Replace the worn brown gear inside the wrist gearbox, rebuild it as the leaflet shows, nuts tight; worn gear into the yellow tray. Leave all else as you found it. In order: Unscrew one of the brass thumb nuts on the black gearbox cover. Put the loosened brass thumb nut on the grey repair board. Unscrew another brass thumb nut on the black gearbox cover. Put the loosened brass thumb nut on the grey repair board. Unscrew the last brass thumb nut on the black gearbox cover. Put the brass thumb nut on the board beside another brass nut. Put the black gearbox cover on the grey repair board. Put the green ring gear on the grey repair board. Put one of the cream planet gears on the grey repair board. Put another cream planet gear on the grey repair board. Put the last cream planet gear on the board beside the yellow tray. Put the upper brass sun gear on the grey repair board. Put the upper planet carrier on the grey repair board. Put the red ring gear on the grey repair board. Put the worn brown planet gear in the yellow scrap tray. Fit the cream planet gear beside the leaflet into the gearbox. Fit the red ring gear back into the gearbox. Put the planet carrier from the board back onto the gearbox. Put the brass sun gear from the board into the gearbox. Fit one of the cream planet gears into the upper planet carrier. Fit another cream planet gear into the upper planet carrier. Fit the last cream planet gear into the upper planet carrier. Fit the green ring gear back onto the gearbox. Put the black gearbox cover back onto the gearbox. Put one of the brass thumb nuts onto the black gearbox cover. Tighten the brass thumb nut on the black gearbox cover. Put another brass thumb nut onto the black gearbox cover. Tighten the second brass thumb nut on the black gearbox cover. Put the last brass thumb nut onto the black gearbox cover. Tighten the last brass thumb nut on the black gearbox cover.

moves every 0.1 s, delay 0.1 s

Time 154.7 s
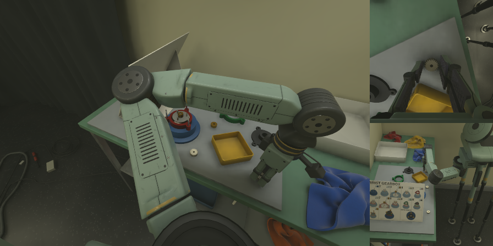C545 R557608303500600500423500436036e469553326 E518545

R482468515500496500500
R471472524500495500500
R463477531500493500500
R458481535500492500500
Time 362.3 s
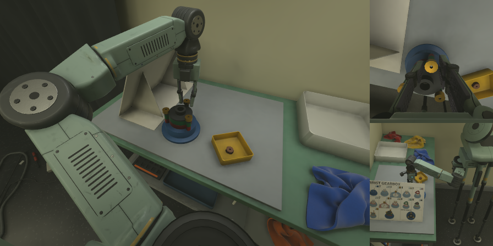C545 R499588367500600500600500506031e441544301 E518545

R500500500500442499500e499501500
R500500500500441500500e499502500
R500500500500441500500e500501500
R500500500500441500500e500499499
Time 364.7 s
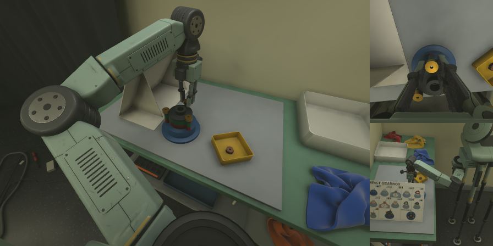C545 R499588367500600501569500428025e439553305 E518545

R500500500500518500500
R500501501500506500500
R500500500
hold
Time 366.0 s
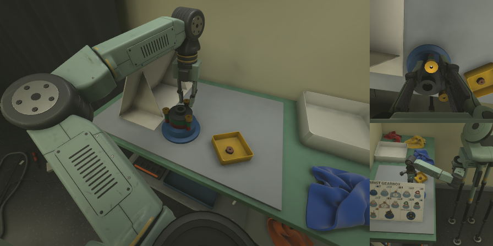C545 R499588367500600500599500484031e440546302 E518545

R500500500500442500500e499502500
R500500500500441500500e500499499
R500500500500441500500e500500500
R500500500500440500500e500499499
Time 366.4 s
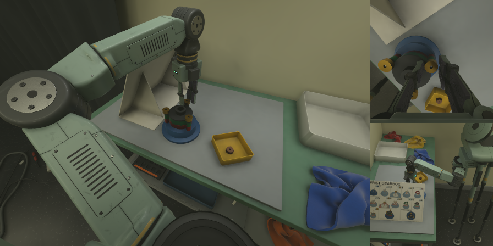C545 R499588367500600500575500566031e441545301 E518545

R500500500500442500500e499503501
R500500500500442500500
R500500500500441500500e503489495
R500499499500445500490e501497499
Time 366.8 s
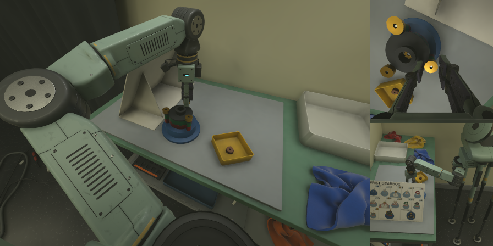C545 R499588367500600500498500600031e441544300 E518545

R500500500500462500500
R500501500500487500500
R500500500500519500500
R500500500500545500500e496519509
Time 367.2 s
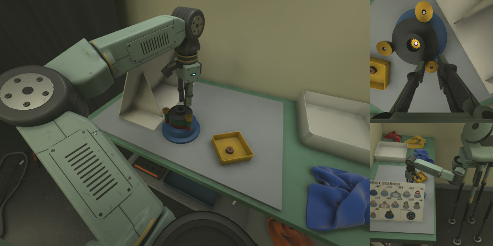C545 R499588367500600500466500594025e441543300 E518545

R500500500500557500500
R500500500500559500500
R500500500500558500500
R500500500500559500500e499510505
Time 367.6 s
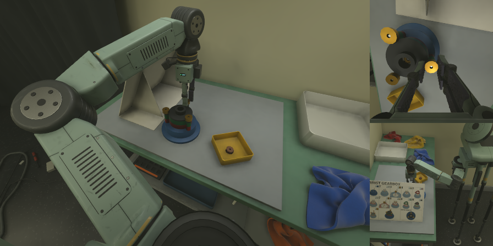C545 R499588367500600500539500592025e439550303 E518545

R500500500500559500500e500504502
R500500500500560500500e500503502
R500500499500560500500e500500500
R500500499500560500500e500499500
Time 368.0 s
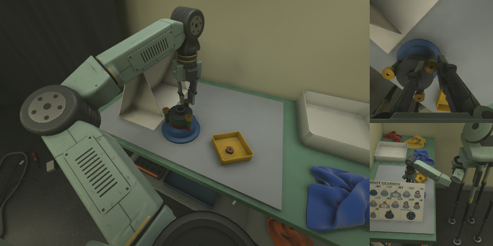C545 R499588367500600500598500518025e439553305 E518545

R500500499500560500500e501496499
R500500499500558500500
R500500499500558500500e500500500
R500500499500555501510
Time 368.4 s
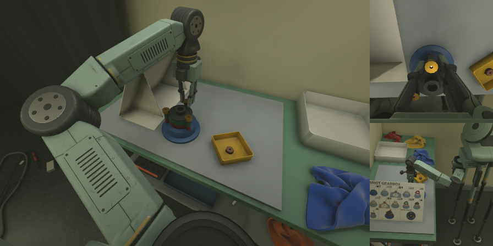C545 R499588367500600500582500443025e439554305 E518545

R500500500500537501506
R500501500500514500500
R499500500500481500500
R500500500500455500500
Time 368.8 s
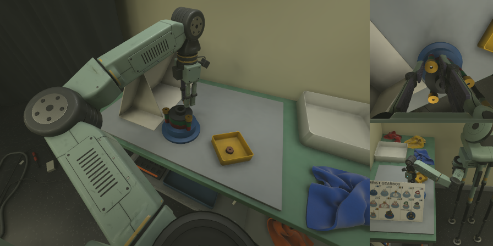C545 R499588367500600500561500421031e439554305 E518545

R500500500500444500500
R500500500500440500500e503478489
R500500500500441499500
R500499500500442499500e501491495
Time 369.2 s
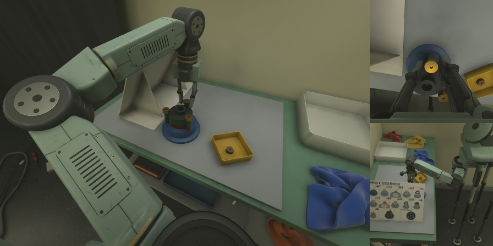C545 R499588367500600500600500495031e440545301 E518545

R500500500500442500500e501495498
R500500500500440500500e500500501
R500500500500441500500e500500500
R500500500500440500500e500502501
